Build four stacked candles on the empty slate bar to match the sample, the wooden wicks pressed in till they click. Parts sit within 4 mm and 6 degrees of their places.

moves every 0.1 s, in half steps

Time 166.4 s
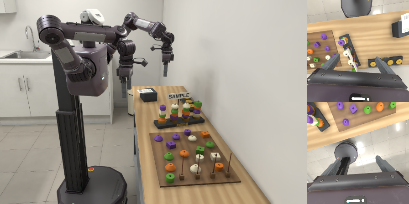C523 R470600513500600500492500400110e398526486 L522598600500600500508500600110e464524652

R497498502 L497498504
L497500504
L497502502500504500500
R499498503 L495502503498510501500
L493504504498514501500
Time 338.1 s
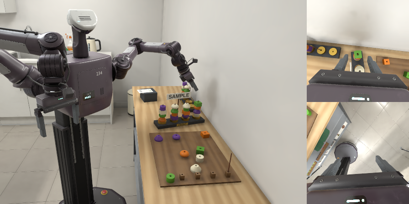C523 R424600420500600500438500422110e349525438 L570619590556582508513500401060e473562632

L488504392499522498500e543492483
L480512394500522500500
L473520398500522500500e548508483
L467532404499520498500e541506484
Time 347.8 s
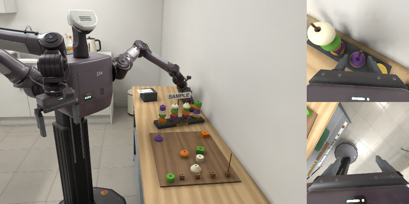C523 R424600421500600500438500422110e349526438 L574662658549582531553500415059e476565632

L499414494498502501500
L498398485498506501500
L499394473500512500500e466474501
L502400458500520500500
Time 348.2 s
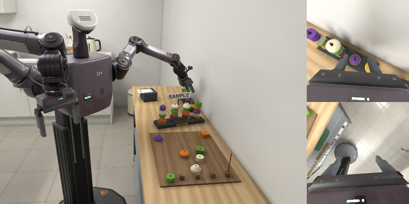C523 R424600421500600500438500422110e349525438 L575642654550582528549500413059e469559633

L505410442500526500500
L507428430500532500500
L509448422500536500500
L507468418500536500500
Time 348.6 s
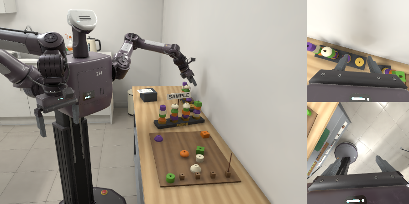C523 R424600421500600500438500422110e349525438 L576626639555582516527500404059e465554632

L506482416500536500500
L503490416499538498500
L504496417499538498500
L504502417498536501500e513510502
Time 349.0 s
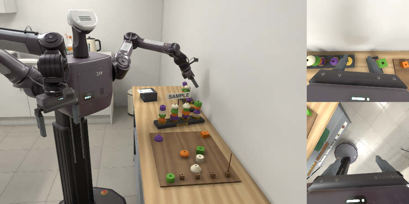C523 R424600421500600500438500422110e349525438 L578624621558582500499500400059e464554632

L503508416498536501500e517512502
L503510416500538500500e519510501
L502514417500538500500
L503518418500536500500
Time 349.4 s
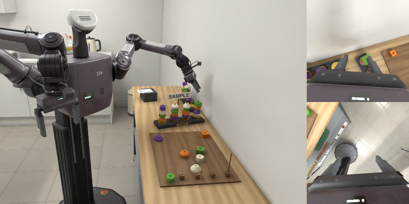C523 R424600421500600500438500422110e349525438 L579626603555582484471500404059e469556632

L502522417499536498500
L500522418499538498500
L501522419500538500500
L501522419500536500500
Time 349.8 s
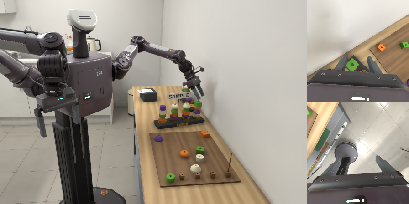C523 R424600421500600500438500422110e349525438 L580632584548582469445500416059e476558630

L500524418498536501500
L500524418500536500500
L501524419500536500500
L501526419500538500500
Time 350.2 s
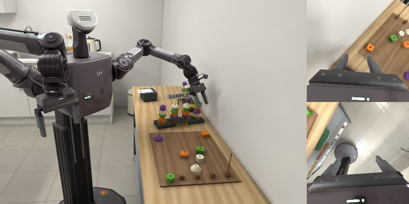C523 R424600421500600500438500422110e349525438 L580637566537582457424500434059e487564628

L499530420500538500500
L499538420499536498500
L498544419499536498500
L498554426500534500500
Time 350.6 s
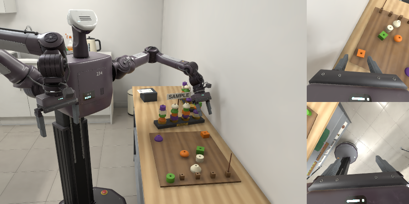C523 R424600421500600500438500422110e349525438 L581646548524582448409500459059e499575622

L498566439500528500500
L498564460500518500500
L496544481500508500500
L495522496
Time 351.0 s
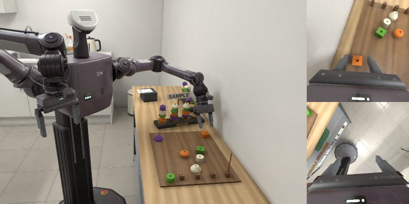C523 R424600420500600500438500422110e349526438 L581659539515582445404499473059e507587616

L496510500
hold
hold
hold
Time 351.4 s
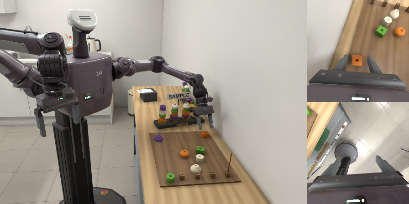C523 R424600421500600500438500422110e349526438 L581661539515582445404500473059e507587615

L498512501500500500492
L497526502
L496540500
L497544499499502498500
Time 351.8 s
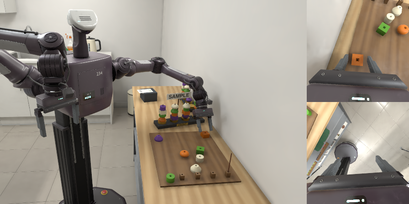C523 R424600421500600500438500422110e349525438 L581667539515582445404499473052e507589615

L497536502
L498520501
L497508499
hold
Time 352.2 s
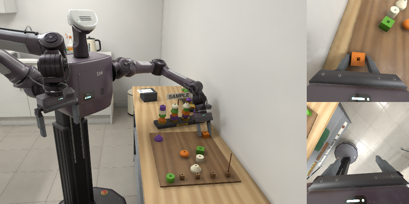C523 R424600421500600500438500422110e349526438 L581673539515582444403500474051e508591614

hold
hold
L497498499502500499460
L497498499500500500460
L497496499500500500460
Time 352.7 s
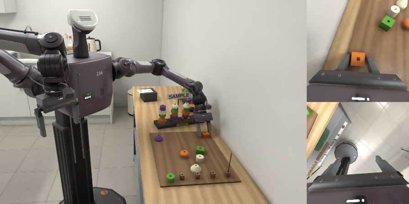C523 R424600421500600500438500422110e349526438 L581673539515582444403500474045e508591614

L497496502500500500460
L497496499500500500490
L497498499500500500490
L497488499500500500490
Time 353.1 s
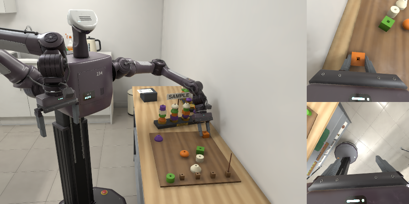C523 R424600421500600500438500422110e349526438 L581672539515582445403500474037e508591614

L497470502
L497442504499498498500
L495414507
L494396517500494500500
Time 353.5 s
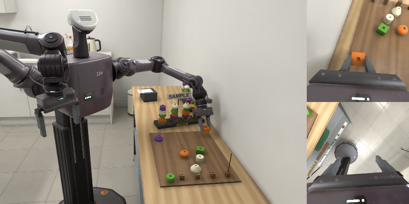C523 R424600421500600500438500422110e349526438 L581661540516582444404500473037e506586616

L491394525501490502500
L491400537500486500500
L490408551500482500500e462452526
L489416566500478500500e450452530
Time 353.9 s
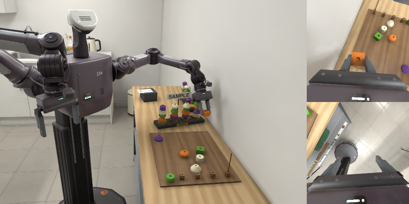C523 R424600421500600500438500422110e349526438 L580639548522582447407500462037e499574622

L487426578500474500500e440448531
L482440588500470500500e433450528
L482452595500466500500
L482464599500464500500
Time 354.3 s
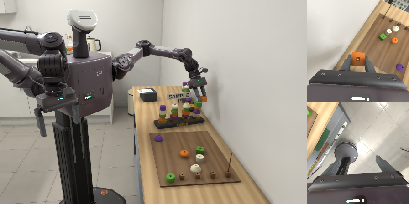C523 R424600421500600500438500422110e349525438 L577626568533582453419500442037e483563629

L483474601500464500500
L482482604500464500500
L482488604500464500500
L482492604500464500500
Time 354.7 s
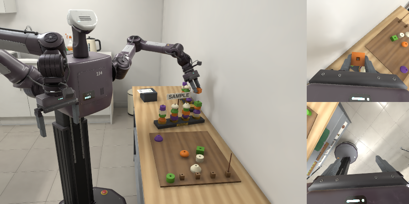C523 R424600421500600500438500422110e349525438 L574622591545582464438500422037e468558632

L481496605500464500500e449498508
L481500605500462500500e453500506
L481504605502462499500e463502503
L479508606503464501500
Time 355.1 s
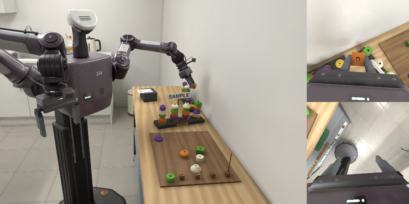C523 R424600421500600500438500422110e349525438 L570622614553582478462500407037e458558634

L479512606500464500500
L479516606500464500500
L479520606500464500500
L480524603502464499500
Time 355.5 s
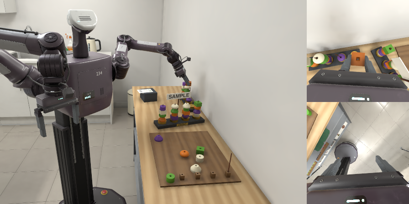C523 R424600421500600500438500422110e349525438 L566626638557582493489499401037e452558634

L480526596502466499500
L483522576500472500500
L487512546500482500500
L492506523502492499500
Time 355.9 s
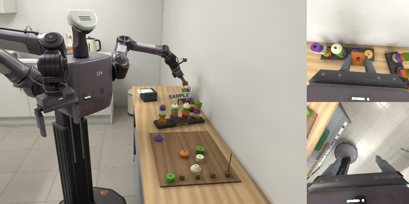C523 R424600421500600500438500422110e349525438 L563631654557582505509499400037e451559634

L494502510502496499500
L496498505
L497498502500498500500
L497498502
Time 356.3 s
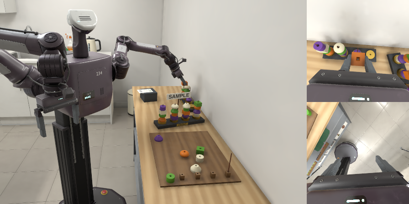C523 R424600420500600500438500422110e349525438 L563632656557582507512500401037e451560634

hold
hold
hold
L514500501e518510504
L531504503
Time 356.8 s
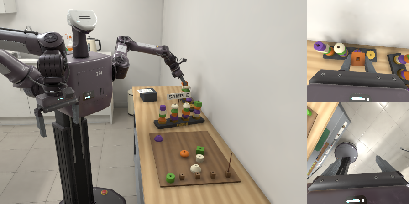C523 R424600421500600500438500422110e349525438 L564632656557582507512500401037e452560635

L546510504
L550512507
L537516505
L517518502
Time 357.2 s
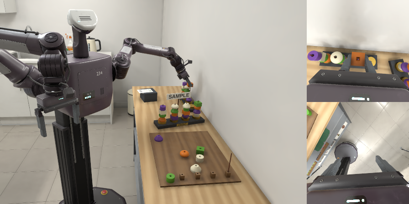C523 R424600421500600500438500422110e349525438 L574635657557582507512500401037e463563635

L503524501
L497532499
L496552500
L497570499
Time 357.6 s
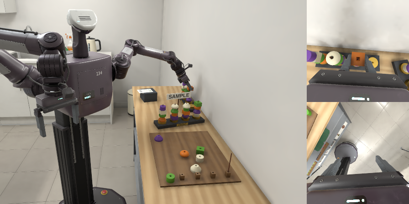C523 R424600421500600500438500422110e349525438 L575644657557582507512500401037e465565635

L499572498e514530504
L498560501
L496542500
L496524500
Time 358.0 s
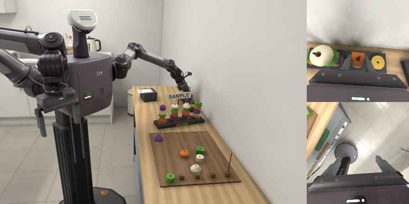C523 R424600421500600500438500422110e349525438 L575658658557582507512500401037e468570636

L496510497
hold
hold
hold
L498500501500500500518
